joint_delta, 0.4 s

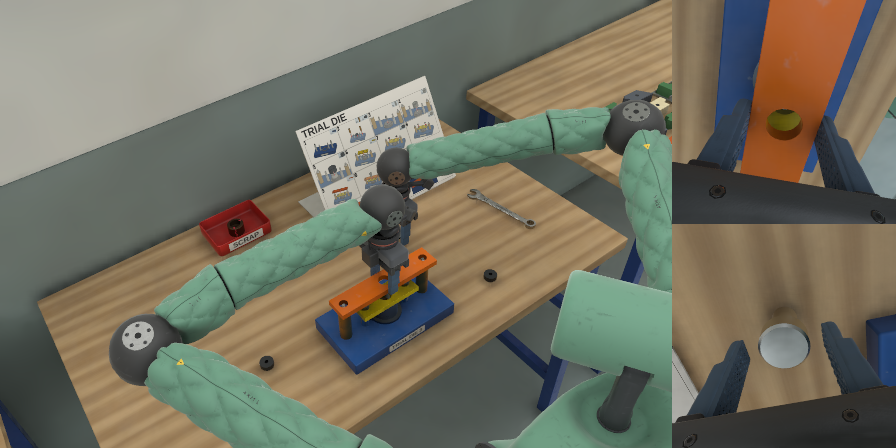R joints 110 30 -111 99 105 -77 -36, 792 -64 65, 1 0 -100, -98 -18 -1, 60. L joints 102 39 -88 123 -77 93 4, 606 67 141, 0 0 -100, -98 -17 0, 52. Torso joints 499. Base. Camera -199 480 1147, 68 -27 -68, -42 -91 -7

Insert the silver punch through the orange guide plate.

R497499500499497501501460 L500500500501500500500490 B500500500
